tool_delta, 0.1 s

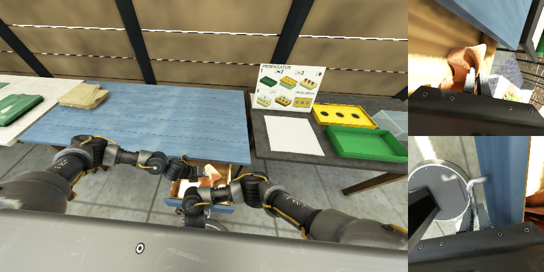R -29 803 103, 2 98 18, 11 -18 98, 12. L 11 699 281, 67 72 18, 74 -67 -9, 7. Base. Head 5 52. Camera 1511, 0 79 61, 100 0 0

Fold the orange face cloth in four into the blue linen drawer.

R501495500501500501488 L500486492502500500496 B500500500
